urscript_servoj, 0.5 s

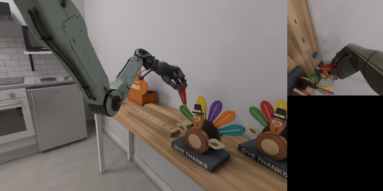R joints -18 24 97 -60 -94 -10, 656 -36 240, -15 -80 -59, 98 -19 1, 2, tips 19 44 148, 31 65 150, 8 65 150, -13 51 67. Torso joints 733. Base. Camera -39 -408 429, 71 64 -28, 67 -74 0
servoj([-0.3152, 0.4255, 1.6994, -1.0395, -1.6337, -0.1775])
rq_move(251)
set_thumb([0.019, 0.044, 0.148])
set_index([0.031, 0.065, 0.150])
set_middle([0.008, 0.065, 0.150])
set_ring([-0.013, 0.051, 0.067])
set_torso([0.733])
set_base([0.000, 0.000, 0.0000])

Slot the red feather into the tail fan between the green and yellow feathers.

servoj([-0.2518, 0.2547, 1.8362, -1.1297, -1.5358, -0.2666])
rq_move(254)
set_thumb([0.020, 0.053, 0.145])
set_index([0.030, 0.062, 0.149])
set_middle([0.008, 0.062, 0.148])
set_base([0.000, 0.000, -0.0003])
